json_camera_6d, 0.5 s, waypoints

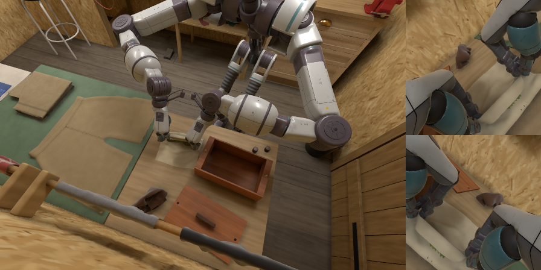R -180 3 949, -2 48 88, -9 87 -48, 0, tips 21 49 154, 31 62 155, 6 62 154. L -37 39 938, -1 47 88, 51 -75 41, 0, tips 21 -48 154, 31 -63 155, 6 -59 154. Camera 1690, 2 -48 -88
{"right": {"position": [-0.180, 0.003, 0.949], "rotation": [0.996, 0.090, -0.026, -0.091, 0.871, -0.482], "gripper": 0.000, "thumb": [0.021, 0.049, 0.154], "index": [0.031, 0.062, 0.155], "middle": [0.006, 0.062, 0.154]}, "left": {"position": [-0.037, 0.039, 0.938], "rotation": [-0.858, -0.457, 0.234, 0.513, -0.753, 0.412], "gripper": 0.000, "thumb": [0.021, -0.048, 0.154], "index": [0.031, -0.063, 0.155], "middle": [0.006, -0.059, 0.154]}}

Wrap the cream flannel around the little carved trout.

{"right": {"position": [-0.182, 0.010, 0.952], "rotation": [0.996, 0.086, -0.017, -0.084, 0.873, -0.481], "gripper": 0.000, "thumb": [0.024, 0.080, 0.140], "index": [0.029, 0.041, 0.145], "middle": [0.007, 0.054, 0.149]}, "left": {"position": [-0.038, 0.046, 0.942], "rotation": [-0.858, -0.458, 0.233, 0.513, -0.752, 0.415], "gripper": 0.000, "thumb": [0.025, -0.078, 0.141], "index": [0.028, -0.042, 0.146], "middle": [0.007, -0.051, 0.149]}}
